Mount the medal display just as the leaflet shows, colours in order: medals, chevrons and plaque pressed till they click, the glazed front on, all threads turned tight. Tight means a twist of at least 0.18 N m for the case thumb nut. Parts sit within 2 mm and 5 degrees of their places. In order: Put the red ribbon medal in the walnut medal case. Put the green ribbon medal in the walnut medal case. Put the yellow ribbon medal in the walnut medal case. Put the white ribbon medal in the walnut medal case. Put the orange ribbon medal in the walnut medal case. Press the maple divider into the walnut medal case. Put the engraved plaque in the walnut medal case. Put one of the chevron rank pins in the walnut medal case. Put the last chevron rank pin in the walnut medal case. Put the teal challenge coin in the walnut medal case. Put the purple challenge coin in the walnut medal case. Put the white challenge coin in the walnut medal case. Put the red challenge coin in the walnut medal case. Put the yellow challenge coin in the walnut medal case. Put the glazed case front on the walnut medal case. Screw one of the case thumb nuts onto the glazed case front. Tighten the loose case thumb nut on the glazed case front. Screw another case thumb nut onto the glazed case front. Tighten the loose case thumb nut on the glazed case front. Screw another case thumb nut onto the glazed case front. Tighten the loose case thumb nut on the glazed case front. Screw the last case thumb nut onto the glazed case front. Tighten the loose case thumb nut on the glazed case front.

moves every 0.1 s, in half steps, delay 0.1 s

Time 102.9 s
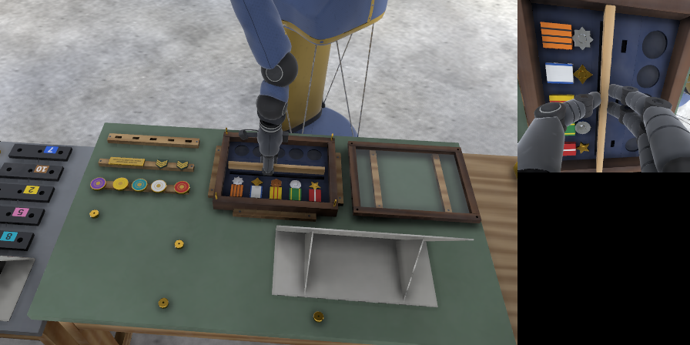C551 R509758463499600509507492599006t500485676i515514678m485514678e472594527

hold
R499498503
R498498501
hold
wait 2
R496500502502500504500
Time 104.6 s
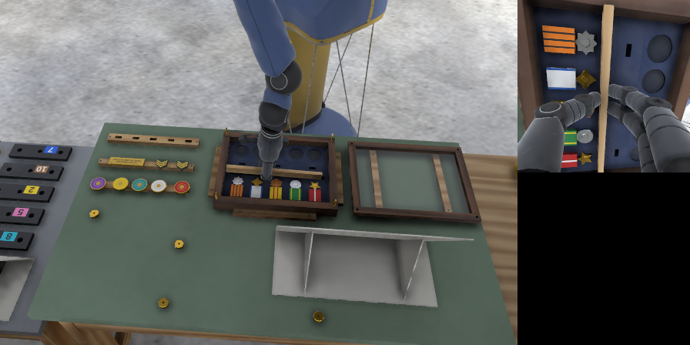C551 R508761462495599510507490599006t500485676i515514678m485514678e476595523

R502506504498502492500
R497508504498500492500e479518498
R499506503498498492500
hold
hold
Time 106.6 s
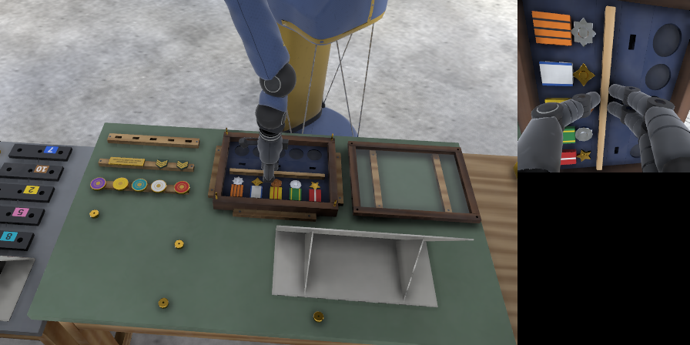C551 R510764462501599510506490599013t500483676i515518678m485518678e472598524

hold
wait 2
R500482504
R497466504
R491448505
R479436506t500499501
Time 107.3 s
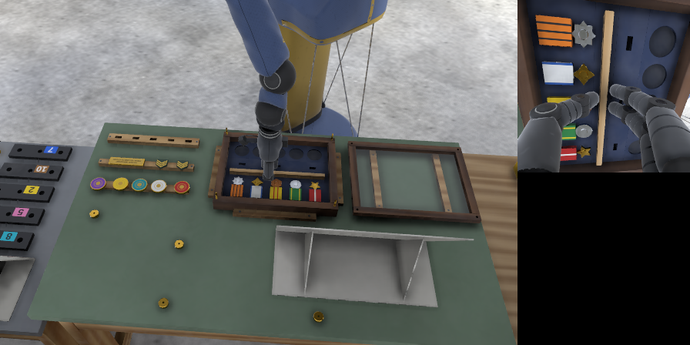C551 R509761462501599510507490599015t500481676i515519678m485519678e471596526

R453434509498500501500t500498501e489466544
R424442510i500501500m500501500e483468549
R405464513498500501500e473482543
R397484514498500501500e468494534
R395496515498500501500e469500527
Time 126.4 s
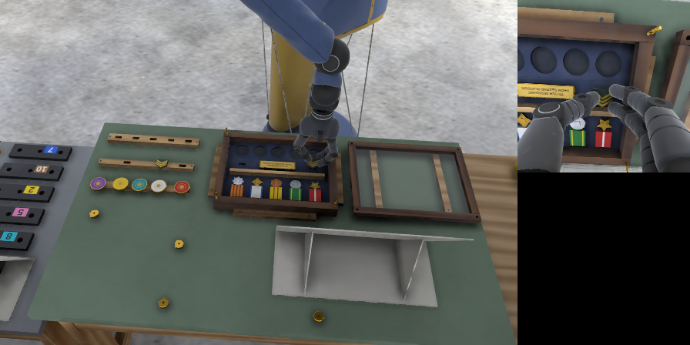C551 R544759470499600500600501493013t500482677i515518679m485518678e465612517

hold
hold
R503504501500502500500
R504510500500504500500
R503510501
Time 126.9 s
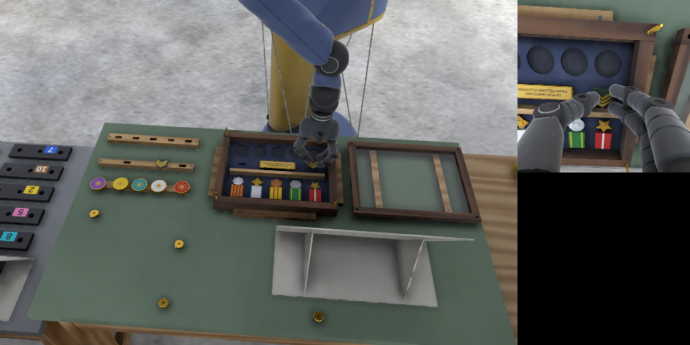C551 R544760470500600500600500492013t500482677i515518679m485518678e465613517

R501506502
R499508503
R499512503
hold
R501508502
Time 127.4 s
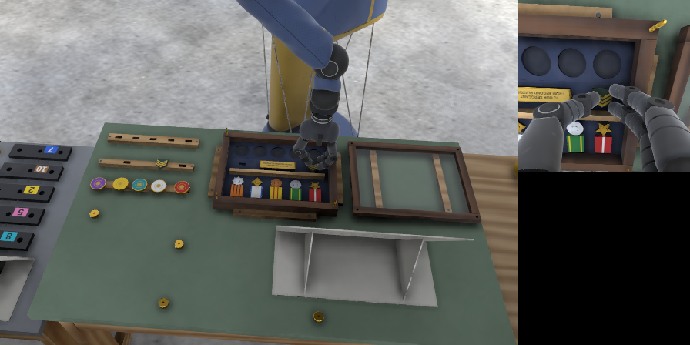C551 R544762470500600500600500491013t500482677i515518679m485518678e466615515

hold
hold
R499510503
R499514503
R499518503
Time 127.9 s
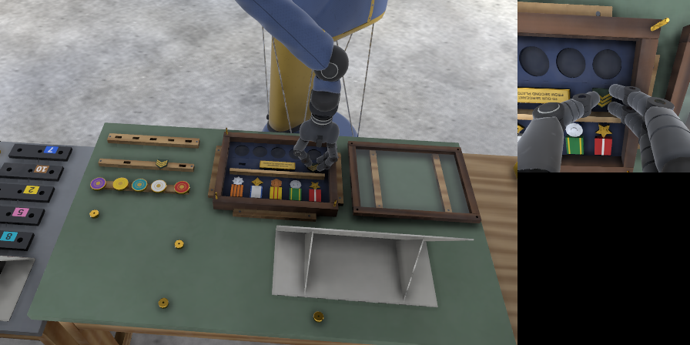C551 R544763470500600500600500491013t500482677i515518678m485518678e466615515

R499522503
R499524503
hold
hold
R499508503
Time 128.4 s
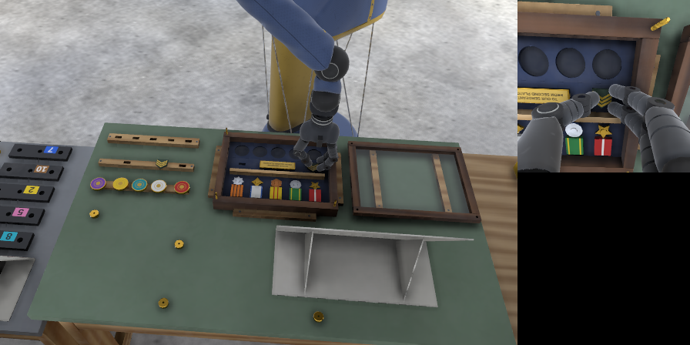C551 R544763470499600500600501491013t500482677i515517678m485518678e467615514

R499498503
R499494503
hold
hold
R501500502t500522490i500483493m500484494
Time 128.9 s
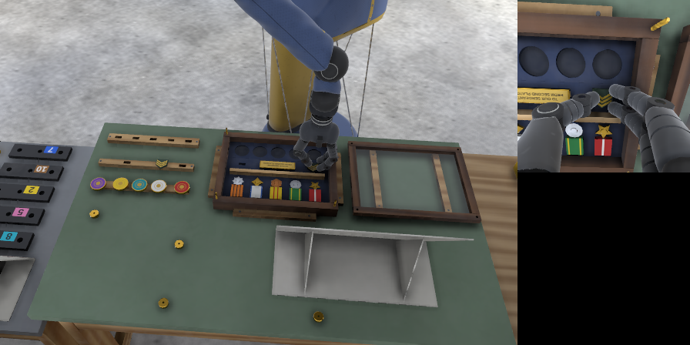C551 R544763470500600500600500491013t500482677i515518678m485518678e466615515

R501502502t500511495i500492496m500492497
R501500502t500498499i500502499m500502499
R499498503t500494500i500505500m500505500
R499494503t500493500i500506500m500506500
R499488503t500493501m500504501
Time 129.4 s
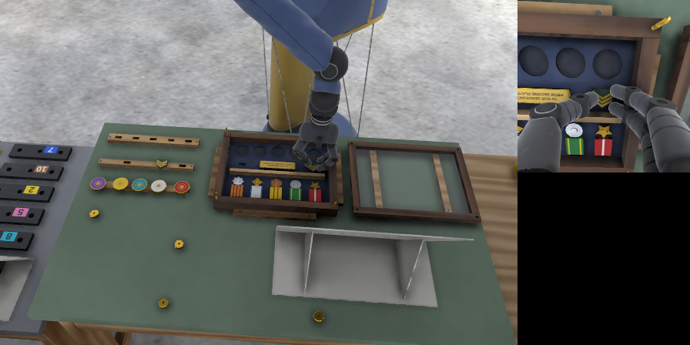C551 R544763470500600500600500491019t500479676i515520678m485521678e466615515

R499478503t500497500i500502500
R499466503t500500501
R490450503t500501500
R478438505
R455438505e462480544
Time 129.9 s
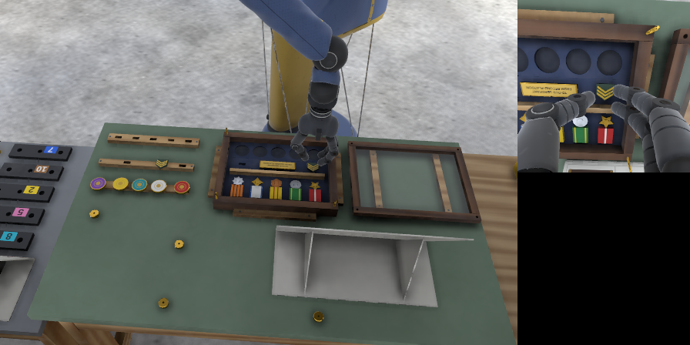C551 R542755470500600500600500491026t500475677i515523678m485523678e463613519

R433448505e462470553
R415466505e454482555
R404484506e446500552
R400494506499498503500e445506551
R397496505e454500551
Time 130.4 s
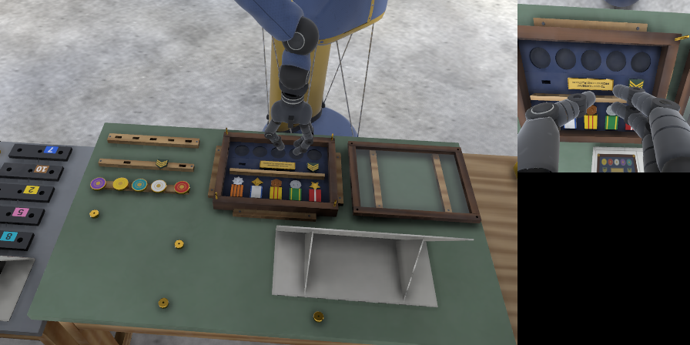C551 R521745471501600500600499492025t500476677i515523678m485523678e449608534

R398496507e464496548
R398496507e468492548
R399496505e475488547
R399496505e480486544
R398496507e483486540
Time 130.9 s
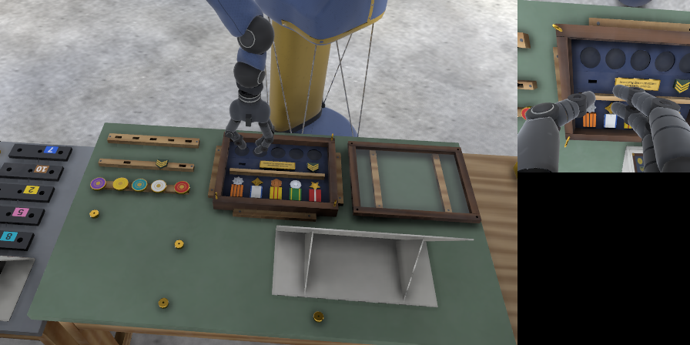C551 R492745472501600500600499492025t500475677i515523678m485523678e438605550

R398496507e486486539
R398498507
R399496505
R400496506
R400496506
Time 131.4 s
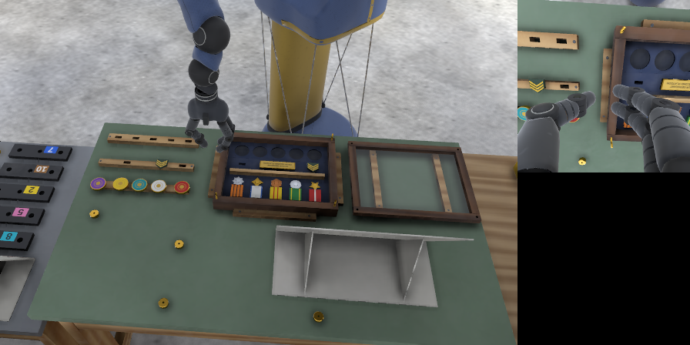C551 R464745473500600500600500492025t500475677i515523678m485523678e434601562

R400496506500498500500
R400498506
R400508506499500503500
R404520506
R427536506
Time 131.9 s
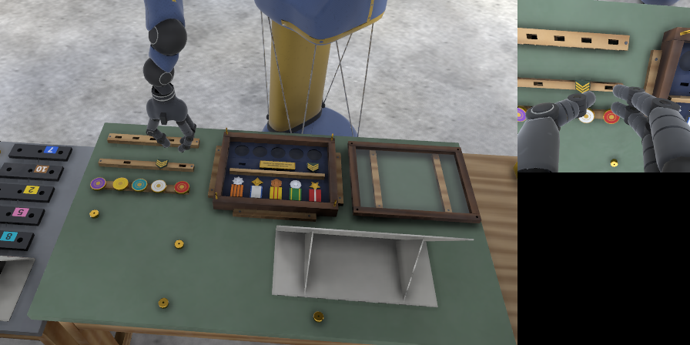C551 R436747475500600500600500493025t500475677i515523678m485523678e431600569

R454546506
R479544504
R492530502
R499514503498498501500
hold
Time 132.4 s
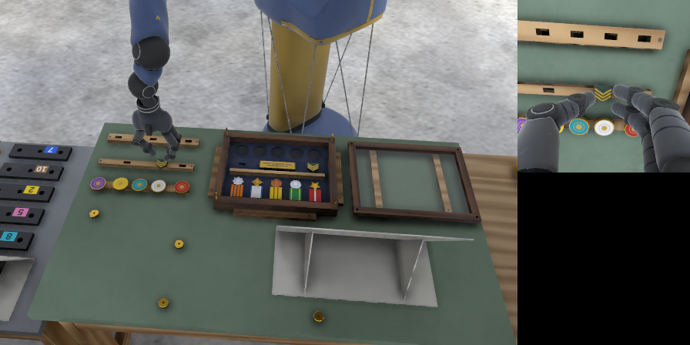C551 R426758475500600500600500493025t500475677i515523678m485523678e428606566

hold
hold
R502510499e501512479
R501522497e500520473
R501522497500502500500e495526478
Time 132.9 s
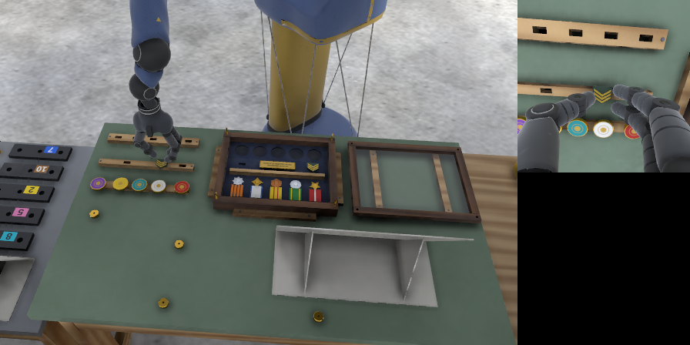C551 R426760475500600500600500494025t500475677i515523678m485523678e428606565

R500516500
hold
R500498504
hold
hold
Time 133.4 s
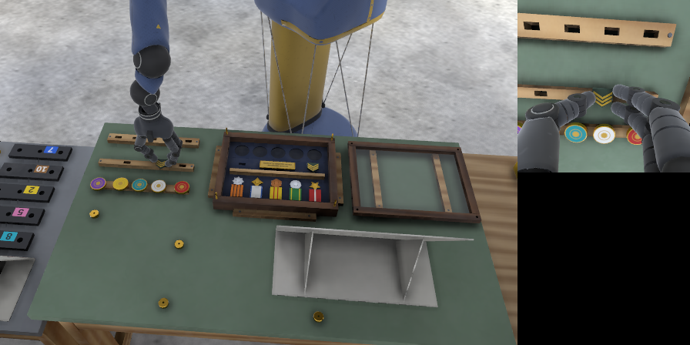C551 R426763474500600500600500493025t500475677i515523678m485523678e428609564

R501498502t500504500i500496500m500495500
R501500502t500505500m500494500
Rt500505500i500495500m500494500
Rt500505500i500495500m500494500
Rt500505500i500495500m500494500
Rt500501500i500495500m500499499
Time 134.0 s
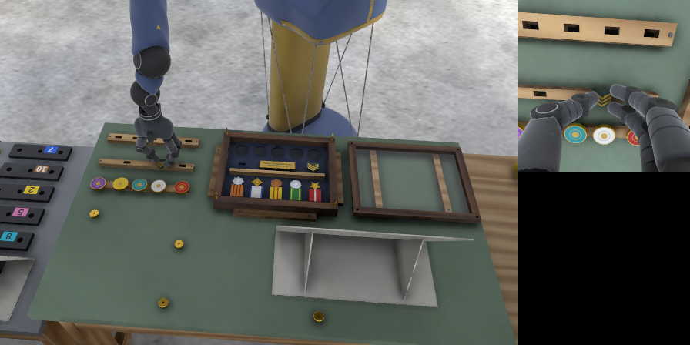C551 R426764474500600500600500493014t500481677i515518678m485517679e428609563

Rt500505498i500497499m500495498
Rt500514494i500490496m500488495
Rt500522490i500484493m500482493
R502490504t500525488i500482492m500479491
R502478504
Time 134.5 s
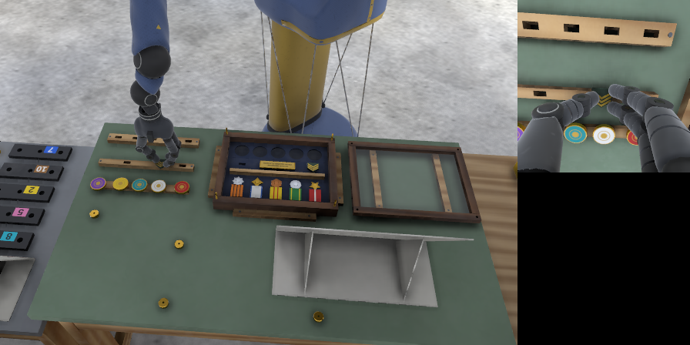C551 R426764474500600500600500493013t500481677i515517678m485517679e428609563

R505458502
R513440503
R533430503
R555432501
R572452501
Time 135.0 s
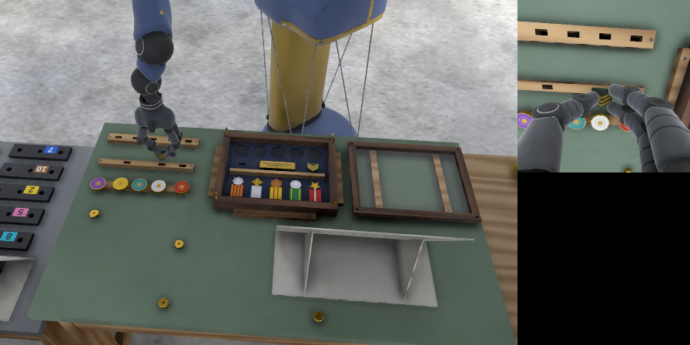C551 R430752474500600499600500493013t500481677i515517678m485517679e430602568

R588474500
R595490501
R596496503
R593498502
R595498501
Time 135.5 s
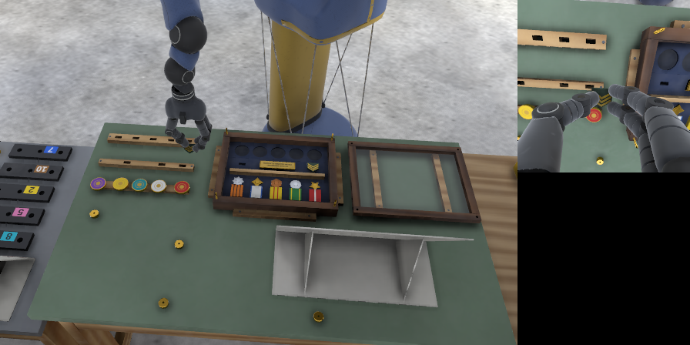C551 R453746474499600500600500493013t500481677i515517678m485517679e433600566

R596498503e509514461
R594502504
R591512503
R585528504
R563542504
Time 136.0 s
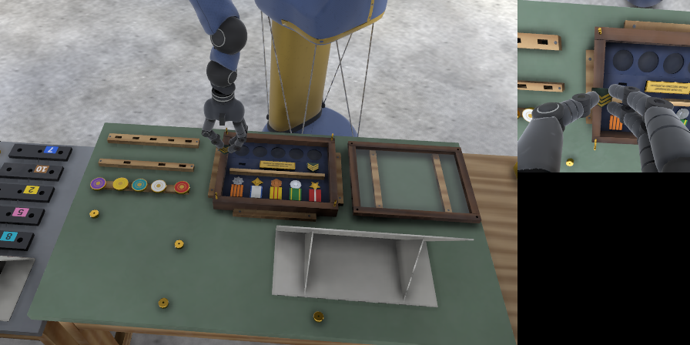C551 R480747474499600500600501493013t500481677i515517678m485517679e435603557

R538550503
R517540503
R508526503
R505512504500500500500
hold
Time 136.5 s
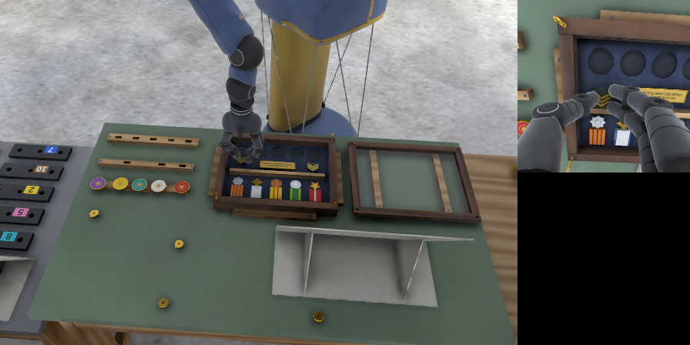C551 R489759474500600500600500493013t500481677i515517678m485517679e434613548

hold
hold
R497502504
R498506505500498500500
R500508504
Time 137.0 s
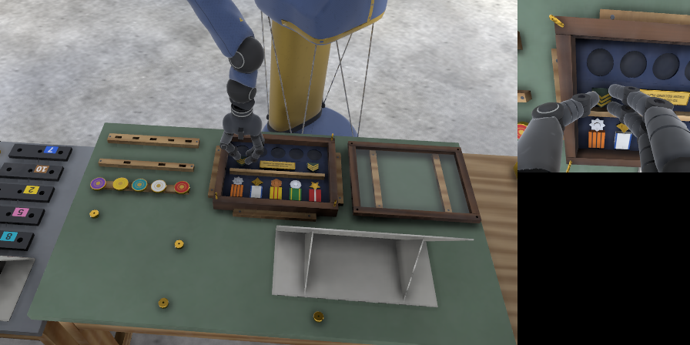C551 R489760474500600500600500493013t500481677i515517678m485517679e434614547

R499506503
R499508503
R501512502
hold
hold
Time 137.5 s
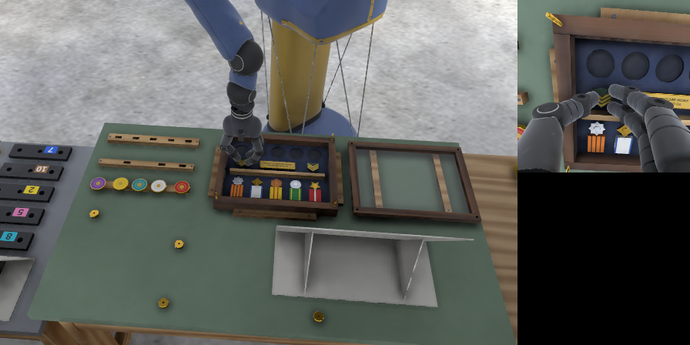C551 R489762474500600500600500494013t500481677i515517678m485517679e434615546

hold
R499512503
R499518503
R499520503
R499520503
hold
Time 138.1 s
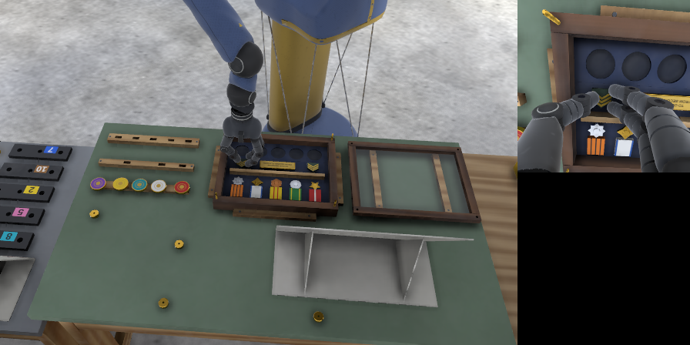C551 R489763474500600500600500494013t500481677i515517678m485517679e434616546

hold
R501506502
R501496502e503496501
R501492502
hold
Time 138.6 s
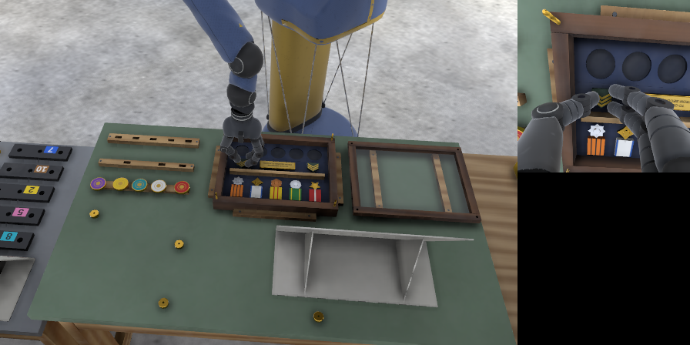C551 R489763474500600500600500494013t500482677i515517678m485517679e434616546

hold
R501498502t500521490i500484493m500482492
R501500502t500509495i500494496m500493496
R501498502t500496499i500505499m500505499
R501496502t500490500i500509500m500509499
R501490502t500489501i500510501m500511500
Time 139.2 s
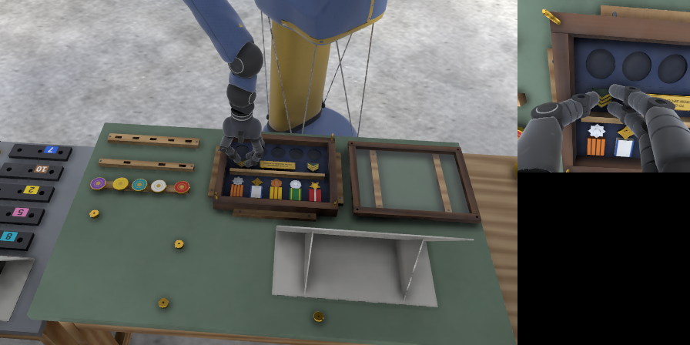C551 R489764474500600500600500494014t500481676i515518677m485518678e434615546

R499486503t500493501i500506501m500506501
R499478503t500498500m500502500
R499468503
R491450500
R478436496
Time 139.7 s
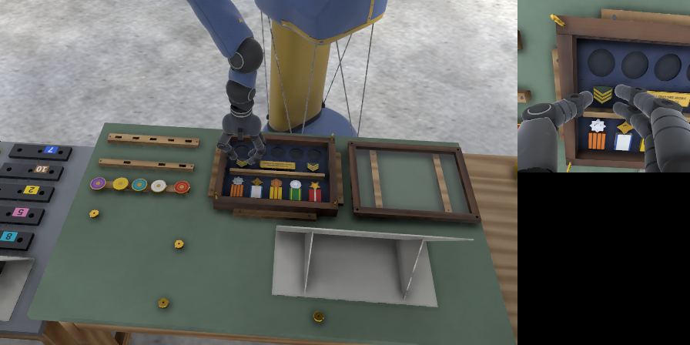C551 R489759474500600500600500494032t500472676i515527678m485526678e435613548

R453438491
R431448484
R415468478e500480522
R407484476e499490512
R405494477e496498506
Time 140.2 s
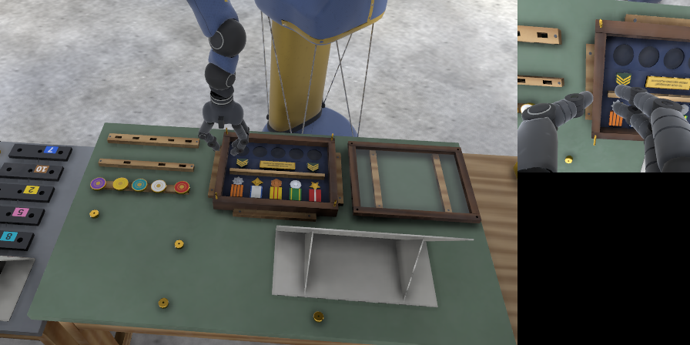C551 R474746470500600500600500494032t500472676i515527678m485526678e435603557

R405496477e496504502
R406496479e496508497
R406496479e496510493
R405496477e496512488
R408498478e499514485
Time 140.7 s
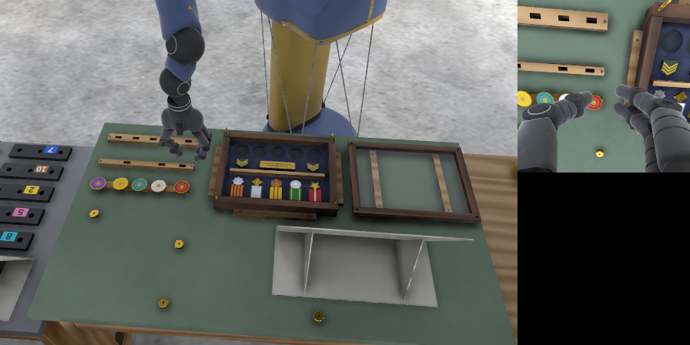C551 R447745463500600501600500494032t500472676i515527678m485526678e434603559

R408498478
R406502479
R410514479
R417528482
R439544486
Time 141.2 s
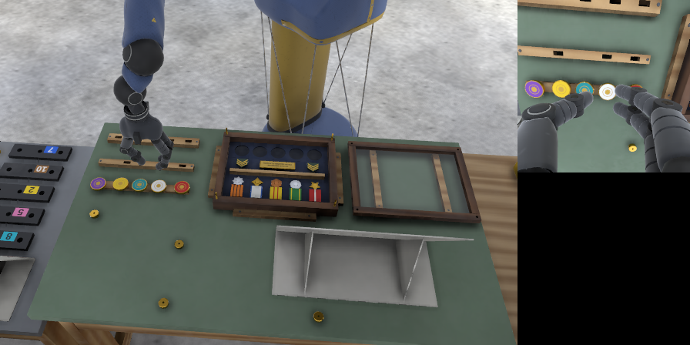C551 R421747456501600501600499494032t500472676i515527678m485526678e434607555

R463550494
R486542498
R496526502
R500512504
R502500504
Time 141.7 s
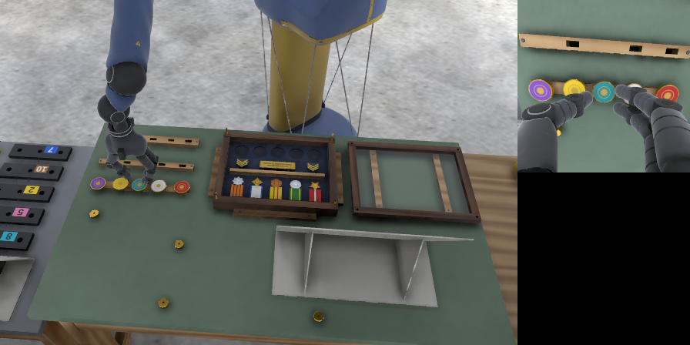C551 R412759453500600501600500494032t500472676i515527678m485526678e431615550

hold
hold
R502518499
R503536496
R504534498499502498500
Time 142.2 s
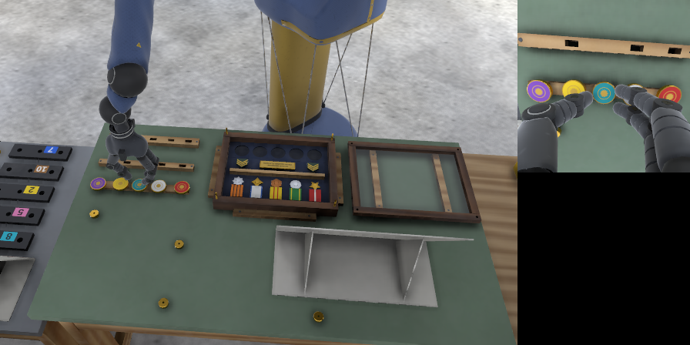C551 R412761453500600500600500494032t500472676i515527678m485526678e431617549

R503520501
R502504504498500501500
hold
R502502504t500500501
Rt500500501
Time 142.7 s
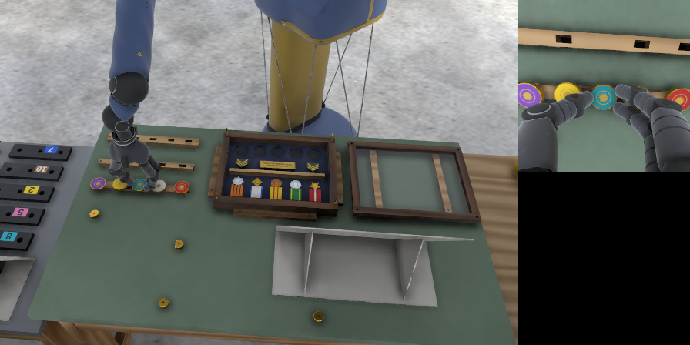C551 R412766453500600500600500493032t500472676i515527678m485526678e430620548

R501500502
R502494504
R502488504t500499501
hold
hold
hold
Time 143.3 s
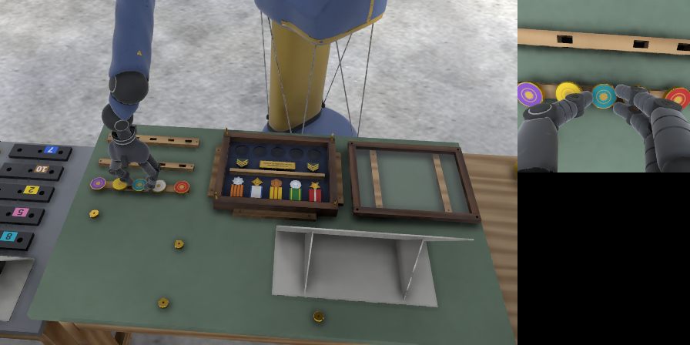C551 R412765453500600500600500493033t500472677i515527678m485527678e430620549

hold
Rt500500499
Rt500506499i500495500m500496500
hold
R501498502t500505500i500495500m500496500
Rt500504500i500495500m500496500
Rt500504500i500495500m500496500
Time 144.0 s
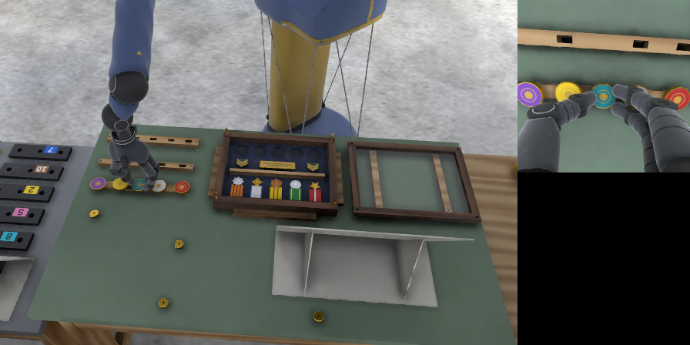C551 R412765453500600500600500493022t500477676i515522678m485523678e430620549

Rt500504500i500500499m500495500
Rt500504499i500496498m500497499
Rt500513495i500489496m500490496
Rt500521490i500482493m500484493
R500494504t500524489i500480493m500481493
R500486504
R504468503i500480492
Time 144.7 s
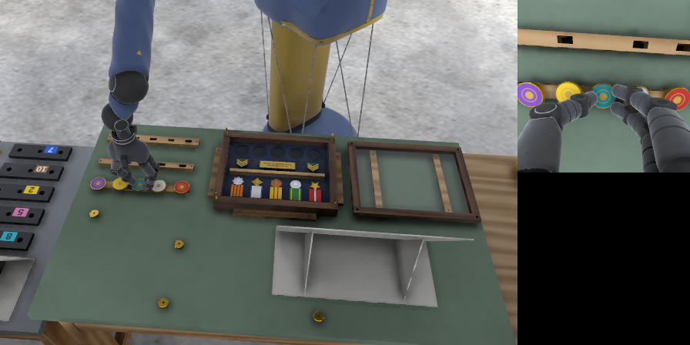C551 R412765453500600500600500493020t500479677i515521678m485522678e430620549

R506446504t500523489
R522430507
R545422513e518458513
R568434519
R588456522
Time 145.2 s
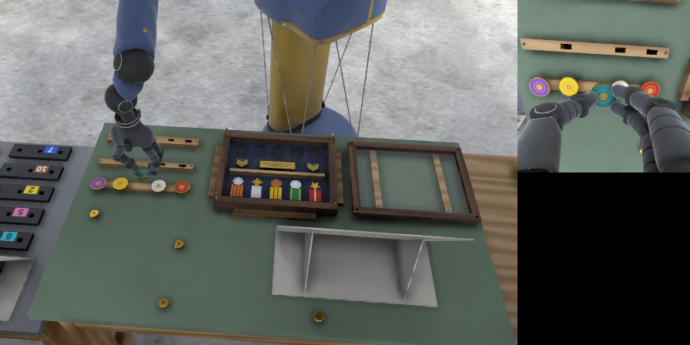C551 R419749454500600499600500493020t500479677i515521678m485522678e433610553

R598480524
R602494524
R602496524
R601496527
R601496527e503502489
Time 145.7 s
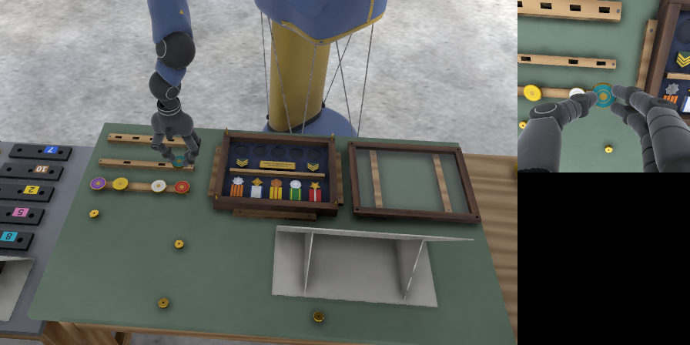C551 R446745460499600499600501493020t500479677i515521679m485522678e434604558

R603496526e506504486
R603496526
R601498527
R601496527
R601496527
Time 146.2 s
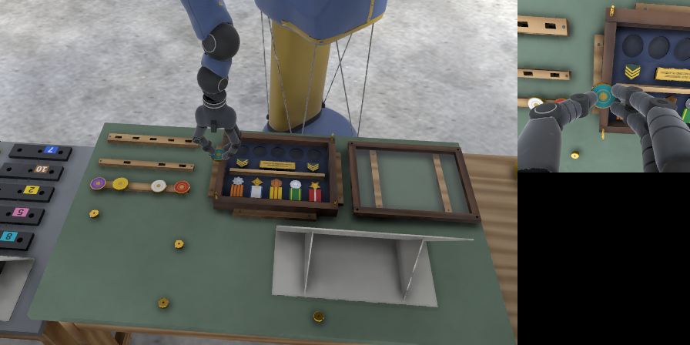C551 R475745467499600499600501493020t500479677i515521679m485522678e435604556

R603496526e510516466
R602498524e514516461
R602496524e516518460
R601496527e518522457
R601496527e520518456
